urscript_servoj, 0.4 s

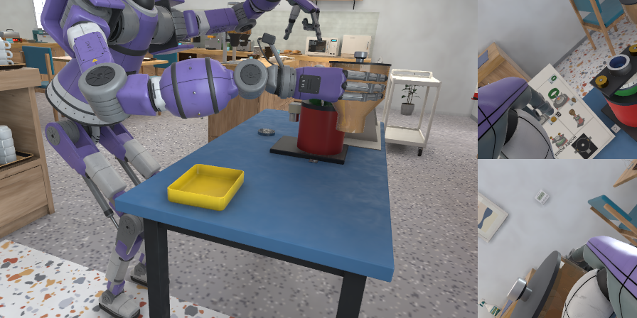R joints 87 36 -47 79 -147 13 -68, 761 -128 984, 50 86 -3, 87 -50 1, 96, tips 13 -18 120, 22 109 123, 4 109 124, -13 109 120. L joints 138 64 -74 105 84 -85 32, 544 268 1062, 0 0 -100, -99 16 0, 72, tips 15 12 123, 15 -105 124, 6 -44 74, -10 -40 66. Torso joints 314. Base. Camera 831 -884 1057, -37 86 -34, 91 41 4
servoj([1.5183, 0.6250, -0.8178, 1.3719, -2.5588, 0.2330, -1.1917]) # right
rq_move(0) # right
set_thumb([0.013, -0.018, 0.120]) # right
set_index([0.022, 0.109, 0.123]) # right
set_middle([0.004, 0.109, 0.124]) # right
set_ring([-0.013, 0.109, 0.120]) # right
servoj([2.4062, 1.1149, -1.2950, 1.8243, 1.4611, -1.4752, 0.5556]) # left
rq_move(64) # left
set_thumb([0.015, 0.012, 0.123]) # left
set_index([0.015, -0.105, 0.124]) # left
set_middle([0.006, -0.044, 0.074]) # left
set_ring([-0.010, -0.040, 0.066]) # left
set_torso([0.314])
set_base([0.000, 0.000, 0.0000])

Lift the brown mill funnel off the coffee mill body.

servoj([1.3817, 0.5295, -0.7055, 1.1689, -2.3969, 0.0709, -1.5135]) # right
set_thumb([0.013, 0.007, 0.124]) # right
set_index([0.021, 0.081, 0.128]) # right
set_middle([0.005, 0.097, 0.126]) # right
set_ring([-0.012, 0.098, 0.123]) # right
servoj([2.4088, 1.1145, -1.2938, 1.8234, 1.4624, -1.4781, 0.5551]) # left
set_index([0.015, -0.106, 0.124]) # left
set_middle([0.006, -0.044, 0.075]) # left
set_torso([0.312])
set_base([0.000, 0.000, -0.0001])
